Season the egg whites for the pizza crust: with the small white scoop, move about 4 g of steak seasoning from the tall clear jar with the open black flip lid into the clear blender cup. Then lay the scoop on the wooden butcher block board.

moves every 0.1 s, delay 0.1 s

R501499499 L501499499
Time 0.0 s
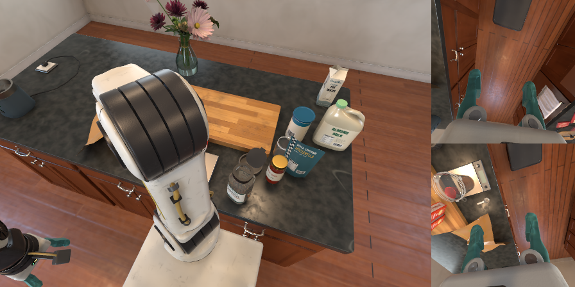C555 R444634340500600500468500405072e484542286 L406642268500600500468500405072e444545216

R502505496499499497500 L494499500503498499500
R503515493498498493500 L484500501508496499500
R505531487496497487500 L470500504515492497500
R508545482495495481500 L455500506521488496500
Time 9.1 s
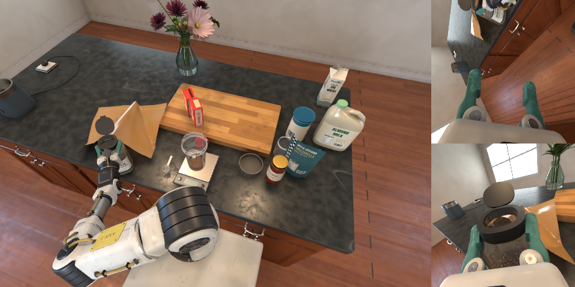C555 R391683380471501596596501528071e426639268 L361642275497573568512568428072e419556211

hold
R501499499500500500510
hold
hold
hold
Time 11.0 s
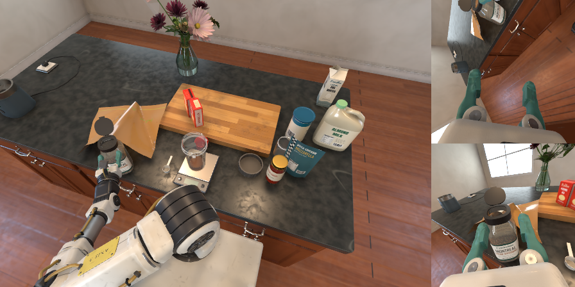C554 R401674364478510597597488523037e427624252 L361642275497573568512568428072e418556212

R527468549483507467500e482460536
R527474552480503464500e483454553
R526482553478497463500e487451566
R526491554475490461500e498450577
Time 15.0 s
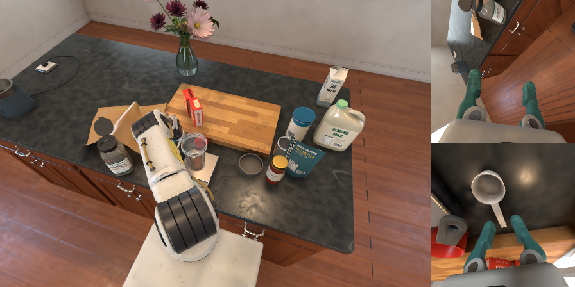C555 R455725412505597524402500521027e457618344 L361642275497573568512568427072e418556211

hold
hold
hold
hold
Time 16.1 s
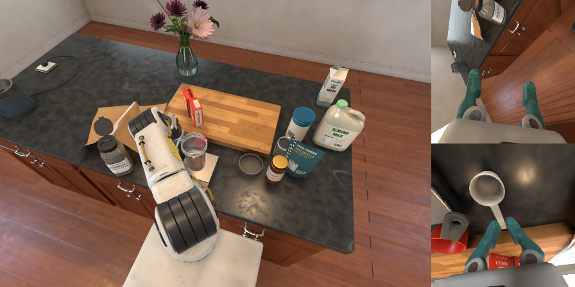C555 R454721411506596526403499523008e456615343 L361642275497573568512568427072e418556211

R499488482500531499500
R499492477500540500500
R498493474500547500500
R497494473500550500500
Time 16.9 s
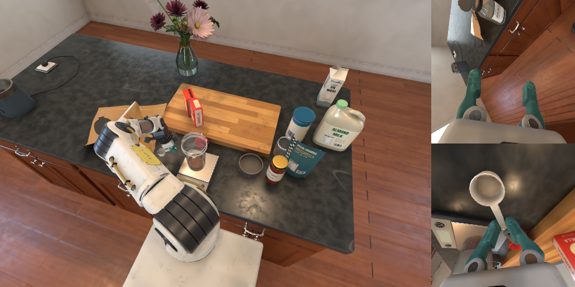C555 R452715393525597505483499599008e438613331 L361642275497573568512568428072e418556211

R493503470499552500500
R492503470499552500500
R490504471499551500500
R487505472500551500500
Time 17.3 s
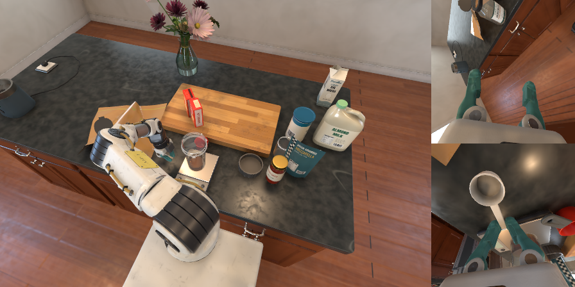C555 R449717383523597489544499590008e435616328 L361642275497573568512568427072e418556211

R484505474500551501500
R482505476500551501500
R481505477500549501500
R482505479500545500500
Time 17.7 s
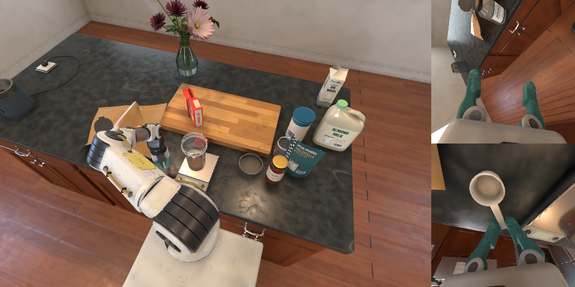C555 R442719373510597477593500538008e433616326 L361642275497573568512568428072e418556211

R485506483500538500500
R489507488500528500500
R494509493500516501500
R498511496500506501516
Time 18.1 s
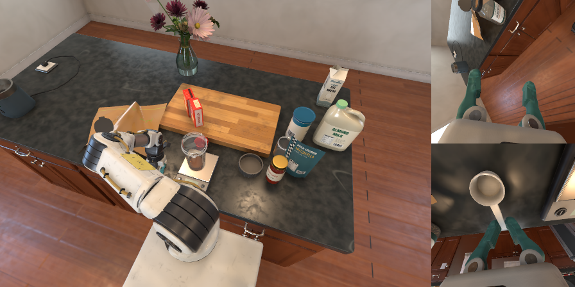C555 R436722366497597475599499485008e432615325 L361642275497573568512568428072e418556211

R501507498
R501502499500500500500
hold
hold
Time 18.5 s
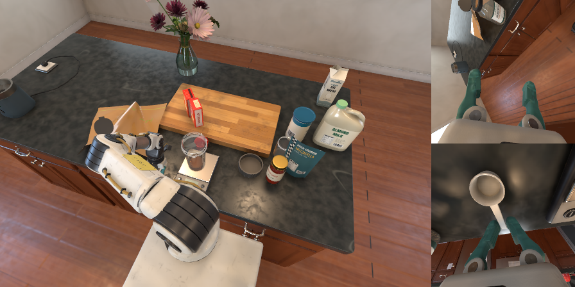C555 R435725365495597475598500479020e433618325 L361642275497573568512568428072e418556211

hold
hold
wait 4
Re497505495
Re493513488
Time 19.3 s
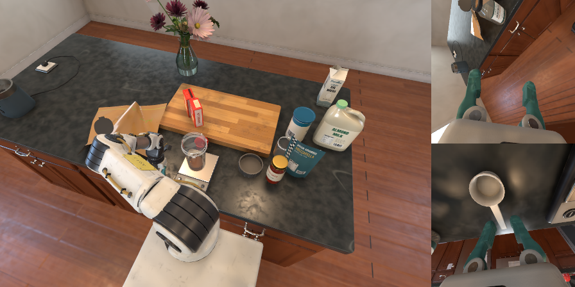C555 R435725366495597475598500479024e433618325 L361642275497573568512568428072e418556211

Re492518485
R500499499505500499500e489513480
R500499499512500498500
R500500500521500496500
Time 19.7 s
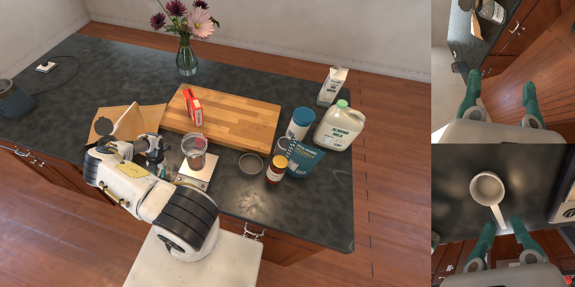C555 R435725366496598479598500479024e429622319 L361642275497573568512568427072e418556211

R500500500529500494500
R501499499534500493500
R501498499536500492500e484507444
R502498500536500492500
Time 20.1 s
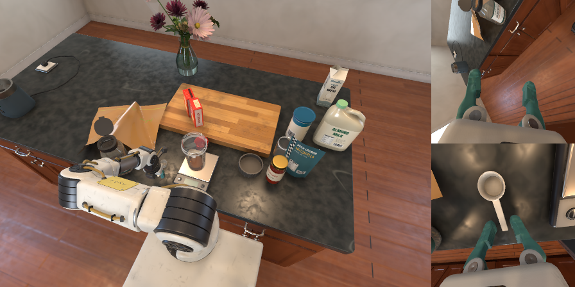C555 R435725366503598518598501479024e422620304 L361642275497573568512568427072e418556211

R502498500537500491500
R502498500537500492500
R502498500536500492500
R502498499533500493500
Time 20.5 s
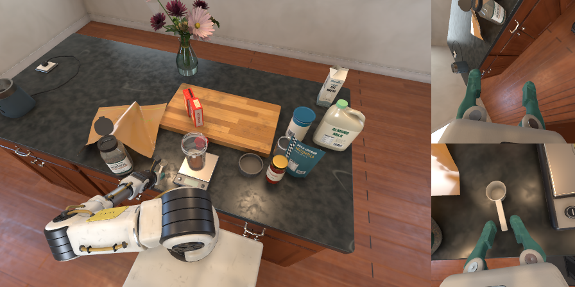C555 R436725367513577563598500479024e421630280 L361642275497573568512568428072e418556211

R501499499528500494500
R501499499519500496500e508515494
R501500499510500498500
hold
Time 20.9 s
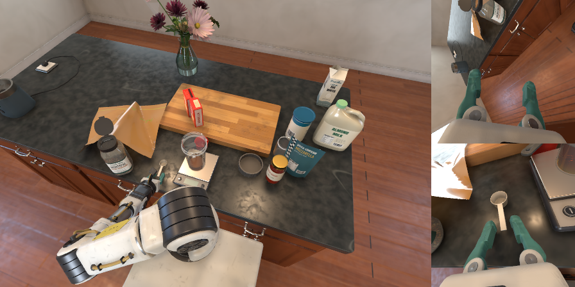C555 R436724367518551584598500479024e426640271 L361642275497573568512568428072e418556211

hold
hold
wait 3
R501500501
hold
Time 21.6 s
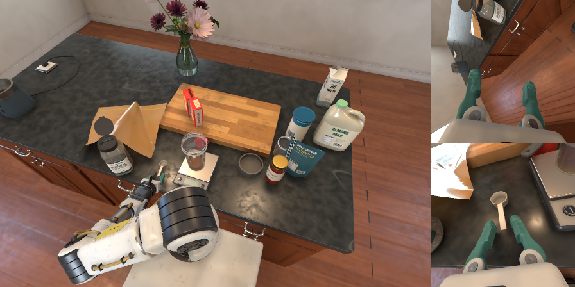C555 R436725367518550585598500479024e426640271 L361642275497573568512568428072e418556211

hold
hold
hold
Re497496505
hold
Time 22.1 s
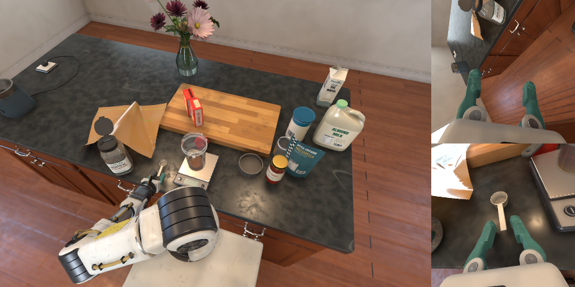C555 R436725367518550585598500479024e426641271 L361642275497573568512568428072e418556211

Re496494507
R501499501500499501500
R501498502499498501475
hold
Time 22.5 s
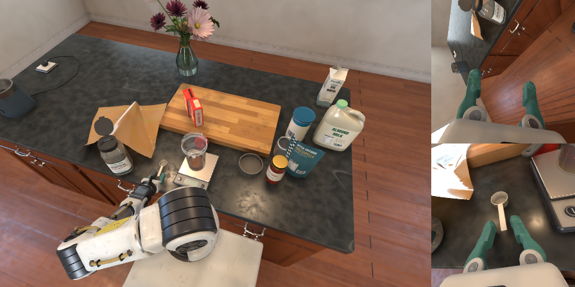C555 R436725368517550585598500480024e425639273 L361642275497573568512568428072e418556211

R501498499500500500500
hold
hold
hold
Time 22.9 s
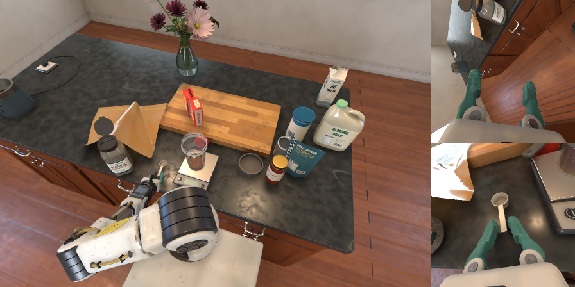C555 R436724368517550585598500480009e425639272 L361642275497573568512568428072e418556211

hold
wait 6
R501500500e496494507
Re492488516
Re490483523
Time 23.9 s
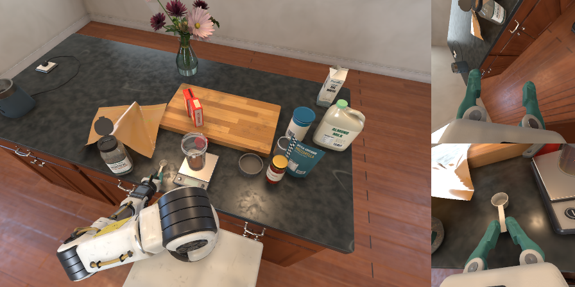C555 R436724368517550585598500480008e425639273 L361642275497573568512568428072e418556211

Re490480530
Re491477536
R502499500e494478541
Re498480544
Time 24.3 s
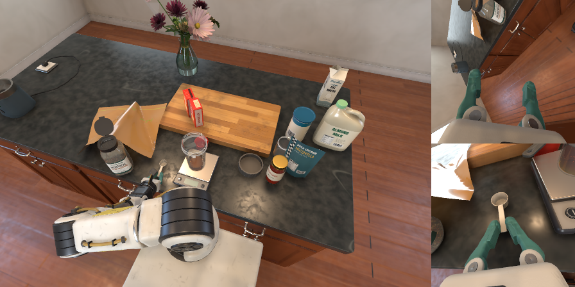C555 R436725368517550585598500480008e421631284 L361642275497573568512568428072e418556211

R500491500e499480531
R499482500e497478512
R500482499e497485501
Le495502492
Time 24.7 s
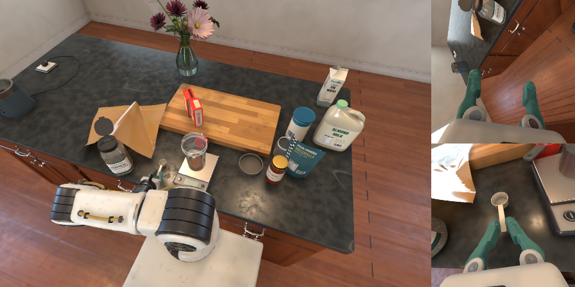C555 R435721368517550585598500480008e420622295 L361642275497573568512568428072e418556211

R501496499 Le492502486
Le492504485
R500484500499497501500 L503502505500499500500e493505491
R500465501496493503500 L507507514499498499500e493506500
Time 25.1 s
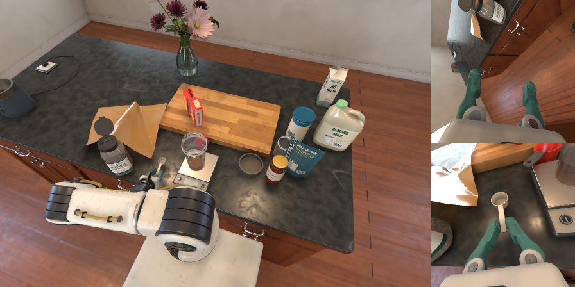C555 R435719368517550585598500480008e419620295 L361642275497573568512568427072e416556207

R501447501493489506500e498444498 L512513528498496498500e495504504
R504440501489485509500 L516519540498494497500e491512523
R505450500489486509500 L515517538499495497500
R504470500492490507500 L512510527499496498500
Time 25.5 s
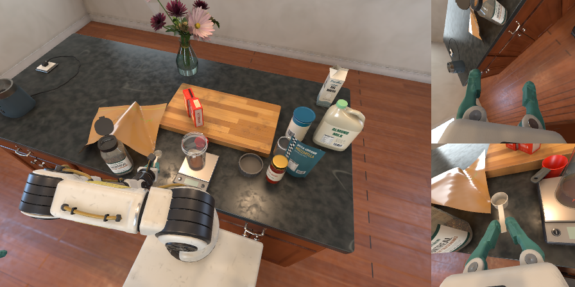C554 R435700369501558581600506495008e420600296 L365648286496575566518566427072e413560211

R502481501496494504500 L508505516500497499500
R502484500497495503500 L506504512
R501483499497495503500 L506503511501498499500
R502484498496495503500e517476516 L506503512501497499500
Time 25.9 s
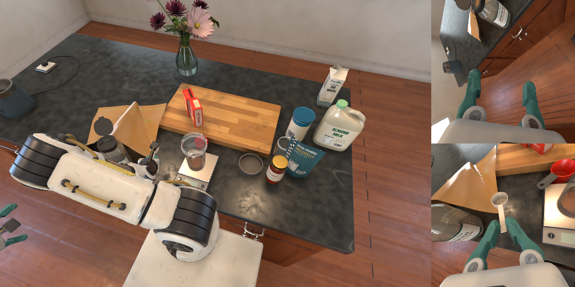C555 R436691368488565575599513505008e425585301 L368651294495575566522565427072e412562215

R503486498496495503500e527472528 L507504513
R504489497495495503500e549467550 L507504513500498500500
R503488498495495503500e572466563 L507503513501497500500
R502487499496495503500e587474562 L507502512501497499500
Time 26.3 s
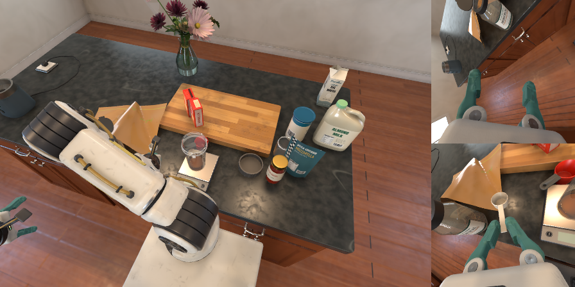C555 R437686367481569570598517510008e436574313 L370653300494575566525565428072e412564219

R500483502497494504500e591485549 L507501510501498499500
R500484501497494504500e588496537 L506500509501498499500
R500483502497494504500e583503525 L505500508502498499500
R500483501498495504500e571506514 L505501509502498499500
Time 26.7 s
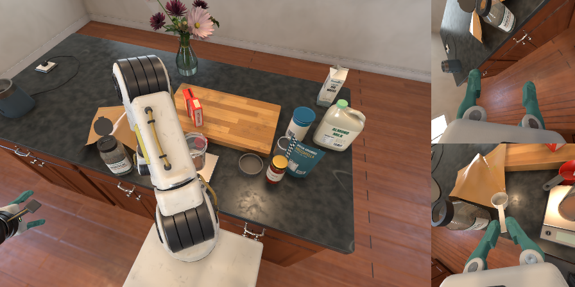C555 R437680367474571565596521516008e470567333 L372654305492574566528565430072e412565221

R500483501498495505500e556505505 L505501509502498500500
R500485500497495504500e542502499 L506501510502498500500
R501487500497495504500e534500495 L506501510502498499500
R501487499497495504500e528498492 L506501510502498499500
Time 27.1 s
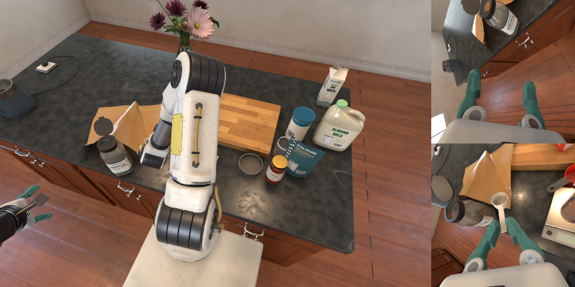C555 R437674368466572561594527521008e493568336 L374655309491573568531567432072e411567223

R501486499497495504500e525497490 L506500510502498499500
R502476498492490506500e539494481 L511499519504495498500
R504463498487482510500e552490467 L518498532507492496500
R507452499483475515500 L525497543510490495500
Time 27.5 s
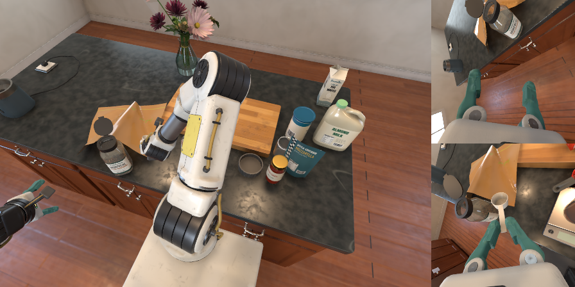C555 R437668368457574552590533527008e505566331 L377655315490571570535568436072e410569225

R508452498478469519500e532495471 L531493550513488493500
R509456497474464523500e509501494 L533486554517486490500
R508468498473461526500e492514523 L531476554521483487500
R509483498473461526500e482531544 L528469553525481485500
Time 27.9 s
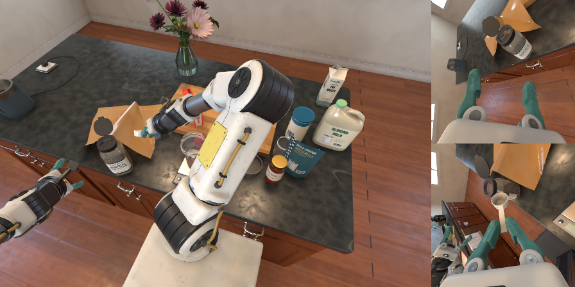C555 R439650367428569508565562544008e516562320 L388654335485560578551573454072e400584227

R511500498473462523500e475547555 L528463550529479481500
R512509498475465520500e469555554 L527458545533477476500
R511512496481473516500e469549542 L520455534536476473500
R508510495487481511500e473537527 L513455524537475471500
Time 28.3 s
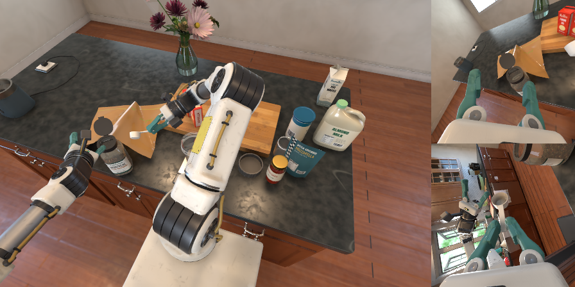C555 R444647367422536448517591537008e509578337 L400640355474535590577564497072e398610232

R504505495493490505500e483522514 L505460512536476471500
R501501496497496502500 L500466504533478474500
L498475500526483480500
L499482500518488486500
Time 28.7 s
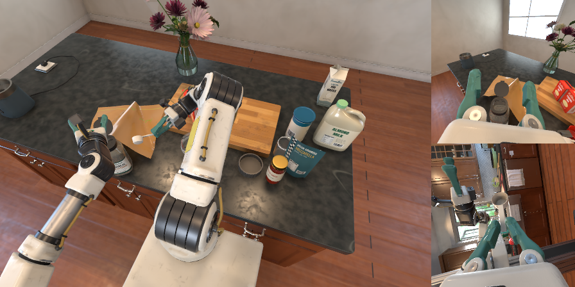C555 R446650366430521432502596528008e502587344 L403626362455510589587526541072e407627241

R500500499 L499491499510493493500
hold
hold
L501498498
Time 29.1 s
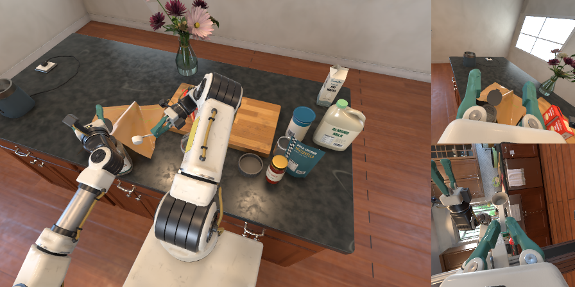C555 R446650366430520432501596527008e501587344 L402620363443501582582500557072e411630244

hold
hold
hold
R500498497 L500498497
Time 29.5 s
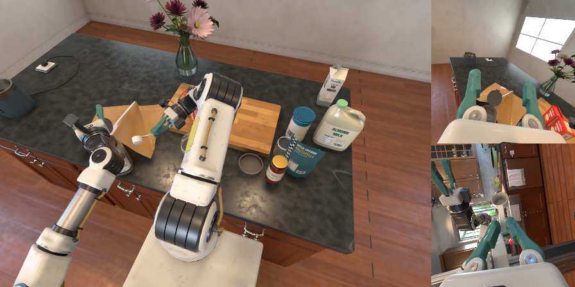C555 R446650366430520432501596527008e501587344 L402620363443500582582500557072e412630245

hold
hold
hold
hold
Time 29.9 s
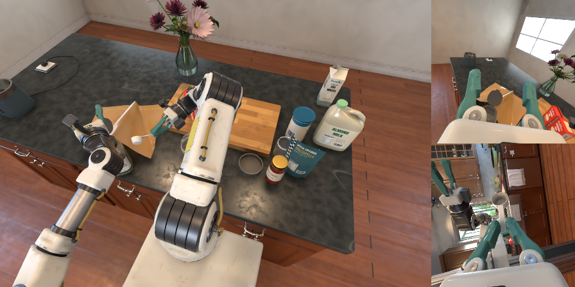C555 R446650366430520432501596527008e501587344 L401620363443500582582500557072e411630244

hold
L501500498
R501498498 L501502498
Re500503499 L501504498e500503501
L501506498e500505501
Re500505498 L501507498e500508501
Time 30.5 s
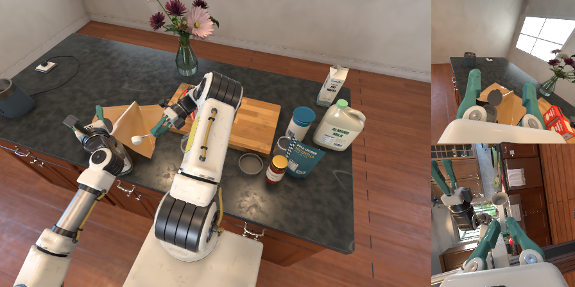C555 R446649366430520432502596527008e501586344 L402621363443500582582501557072e411630244

Re500505498 L501508498e501509501
Re500506498 L501511498e501512501
R501498499e500506497 L501512498e501513501
Re500507496 L501513498e501515501
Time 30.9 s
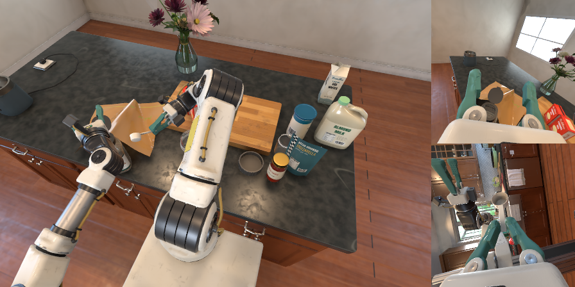C555 R446645366430520432502596527008e501583343 L402620363443500582582501557072e411629244

Re500508496 L501515498e501517501
Re500509495 L501517498e501518501
Re500510495 L501518498e501519501
Re500511494 L501520498e501521501
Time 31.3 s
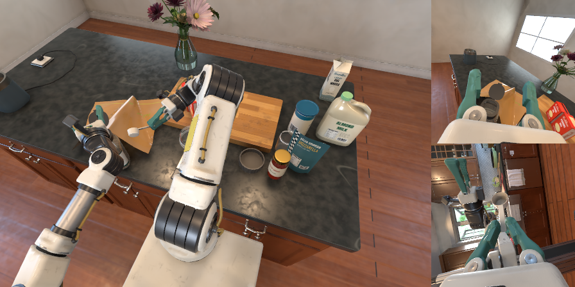C555 R446638366430521432502596527008e501579341 L402620363443500582582501557072e411629244

Re500511494 L501520499e501521501
Re500512494 L501521499e501521501
Re499512494 L501522498e501522501
Re499512494 L500523498e501523501
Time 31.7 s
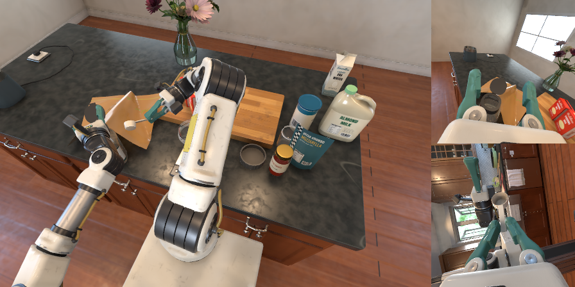C555 R446629366430521432502596527008e501574338 L402621363443500582582501557072e411629244

Re499513494 L500523498e501523501
Re499514494 L501523498e501523501
Re499514494 L501523498e501523501
Re499514494 L501523498e501522501
